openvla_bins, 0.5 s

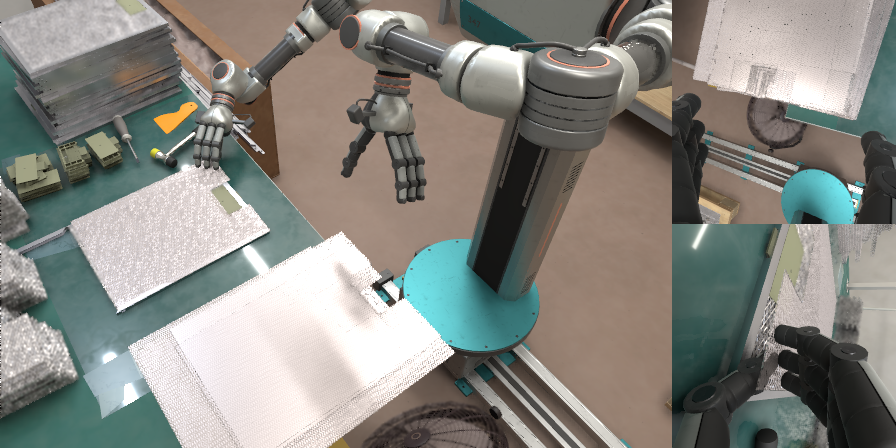R -317 -152 1466, -18 95 -24, -9 -26 -96, 0, tips 0 -13 145, 23 1 146, 0 2 146, -23 2 146. L 72 -75 1009, -12 94 32, -68 -31 66, 126, tips 0 76 145, 23 -74 147, 0 -74 147, -23 -74 147. Base. Camera 1051, 0 -65 -76

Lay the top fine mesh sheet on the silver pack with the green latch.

128 129 126 177 135 122 0 128 106 140 128 140 133 128 141 134 128 140 134 128 128 128 128 128 128 255 128 128 128 128 128 128 128 128 128 128 128 128 128 128 128
